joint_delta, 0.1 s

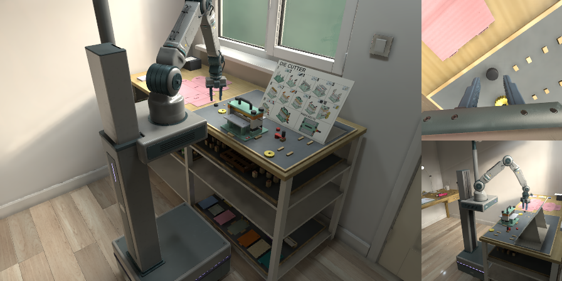R joints -25 46 3 107 -4 28 -29, 501 223 62, 0 0 -100, 86 -51 0, 40. Torso joints 588. Base. Camera -490 -985 738, 53 67 -52, 78 -63 -2

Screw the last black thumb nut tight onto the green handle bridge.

R499528498494498477502500 B500500500
